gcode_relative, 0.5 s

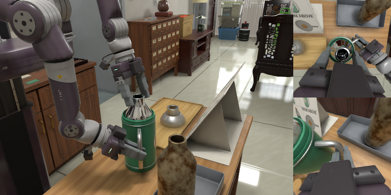R 513 38 113, 62 54 -58, 64 -77 -3, 13. L 460 121 254, 35 -6 -94, -17 -99 0, 68. Base. Camera 838 -469 565, -46 79 -40, 87 49 -3

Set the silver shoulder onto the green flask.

T1 G91 G1 X0.0 Y0.0 Z0.0 A0.0 B0.0 C0.0 S0.0
T2 G91 G1 X-1.2 Y7.1 Z49.7 A-1.3 B1.5 C5.2 S68.0
